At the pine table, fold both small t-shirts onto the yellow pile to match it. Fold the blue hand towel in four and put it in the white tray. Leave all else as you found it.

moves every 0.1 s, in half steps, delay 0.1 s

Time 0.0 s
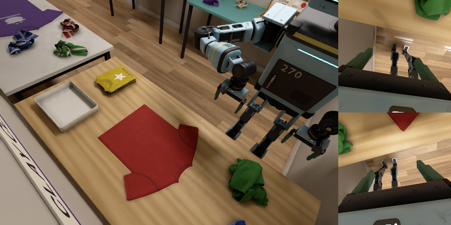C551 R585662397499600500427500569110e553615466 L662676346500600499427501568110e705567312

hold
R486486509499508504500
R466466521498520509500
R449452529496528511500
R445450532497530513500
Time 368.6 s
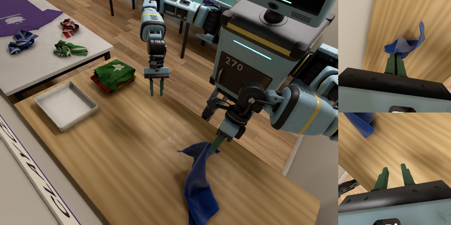C551 R499655398507581442401500488033e486591504 L549635320471591469548541577003e637583311

hold
hold
hold
hold
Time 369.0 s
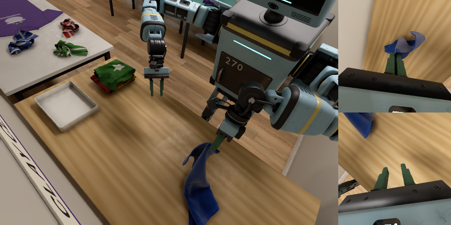C551 R499655398507581442401500488033e486591504 L549635320471591469548541577003e637583311

hold
hold
hold
hold
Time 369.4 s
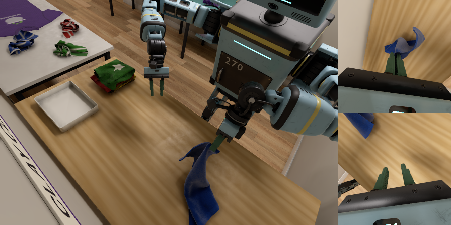C551 R499655398507581442401500488033e486591504 L549635320471591469548541577003e637583311

hold
hold
hold
hold
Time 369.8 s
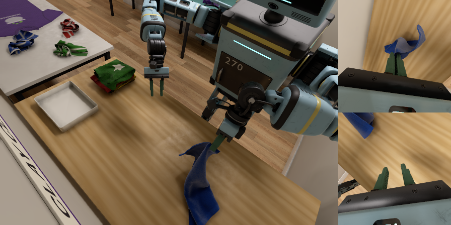C551 R499655398507581442401500488033e486591504 L549635320471591469548541577003e637583311

hold
hold
hold
hold
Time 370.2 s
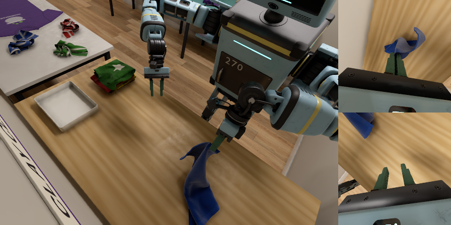C551 R499655398507581442401500488033e486591504 L549635320471591469548541577003e637583311

hold
hold
hold
hold
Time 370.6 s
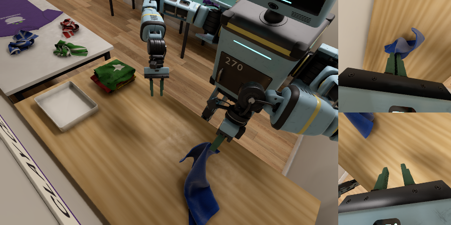C551 R499655398507581442401500488033e486591504 L549635320471591469548541577003e637583311

hold
hold
hold
hold
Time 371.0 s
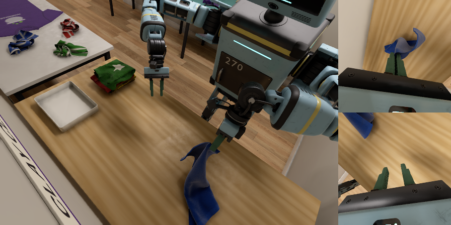C551 R499655398507581442401500488033e486591504 L549635320471591469548541577003e637583311

hold
hold
hold
hold
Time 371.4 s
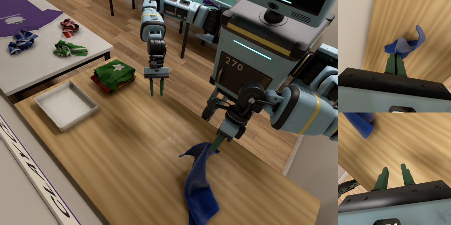C551 R499655398507581442401500488033e486591504 L549635320471591469548541577003e637583311

hold
hold
hold
hold
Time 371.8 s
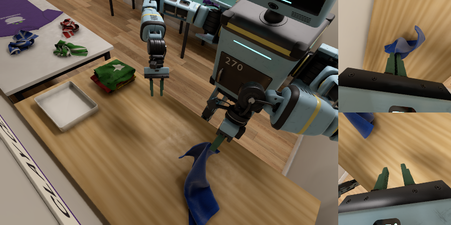C551 R499655398507581442401500488033e486591504 L549635320471591469548541577003e637583311

hold
hold
hold
hold
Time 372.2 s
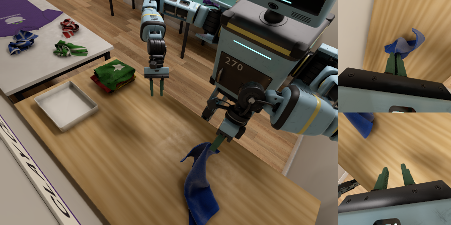C551 R499655398507581442401500488033e486591504 L549635320471591469548541577003e637583311

hold
R504496497502508487500 L502488502500504500500
R505490497501518475503 L504476501500508500500
R507488496500522471500 L504470501498508502500
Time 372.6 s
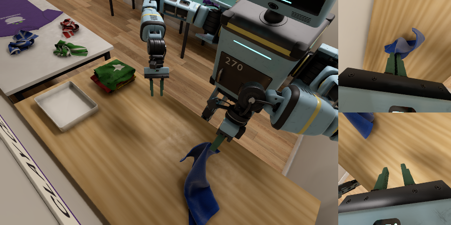C551 R499655398510581442401506492033e486591504 L549634321471591470550541576003e638582311

R507488496502522471500 L504472501498508502500
R509488494502522471500 L502472502500508500500
R507488494502522471500 L502472502500510500500
R507488496502522471500 L504474501500510500500
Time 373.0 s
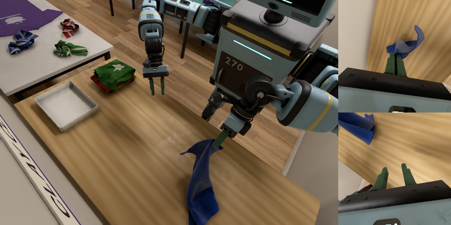C551 R501652397518578440405530511036e486591504 L550627321468590472555542572003e640580311

R507486496502522471500 L505472503498508500500
R507486494501522473500 L504472501498508500500
R507488494501520473500 L504472501500508502500
R507490494502520471500 L504472501500508502500
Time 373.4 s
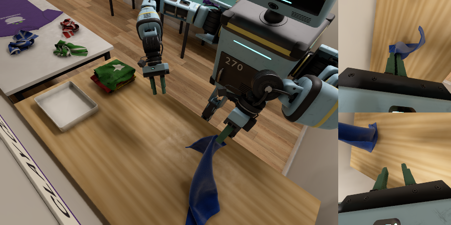C551 R502649396523575438415547524036e486592505 L551622321466590473558543569003e643578311

R507488494502522471500 L502472502500510500500
R505486495502522471500 L502474502500510500500e509486502
R505486497500522471503e503498505 L504472501500508500500e511486502
R505486495500522471500 L505472503498508502500e511488502
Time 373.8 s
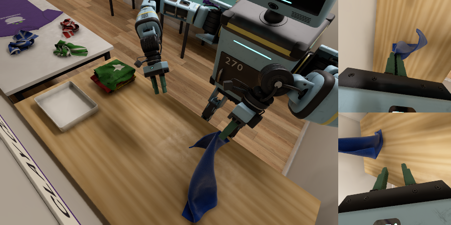C551 R504647395529570435432563537037e486592506 L552616321464590475563543565003e645576311

R507486494502522471500 L505472503498508502500
R507488494502520471500 L504472501500508500500
R507486494501520473500 L504472501500508500500
R505488495503522473500 L504474501498510500500
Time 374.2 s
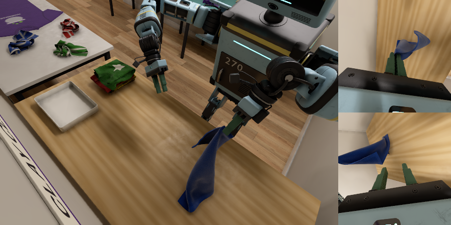C551 R505644394533564430454575547039e487593508 L553610322462590477566544561003e646574311

R505488495502522471500 L504472501498510500500
R505486495500522471500 L504472501500508502500
R505486495502520471500 L503474504500510502500
R507488494506518470500 L503478504500516500500
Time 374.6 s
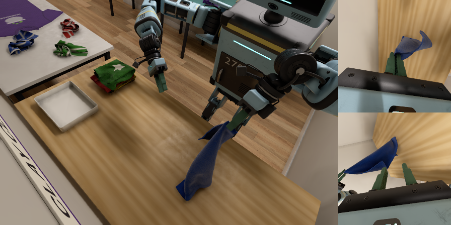C551 R506641393534558426479582554039e487593509 L554604322460589479570545556003e648573312

R507490494508514468500 L503482505500524500500
R507490494508512468500 L505484505500528502500
R507490496508510468500 L505484505500528502500
R509490496510510467500 L505484505500526502500e514500499
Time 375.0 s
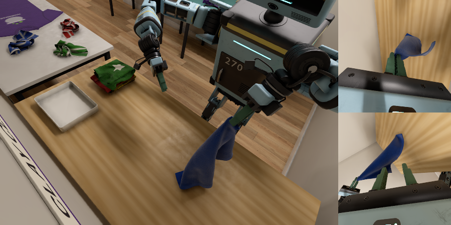C551 R508638392540552425507580560039e487594508 L555600323456589488579545541003e650574311

R509490496510512467500 L504484507500526502500
R507490494510512467500 L506482507500528502500
R507492494508512468500e499498494 L506484507500528502500
R507490494508512468500 L505484505500528502500
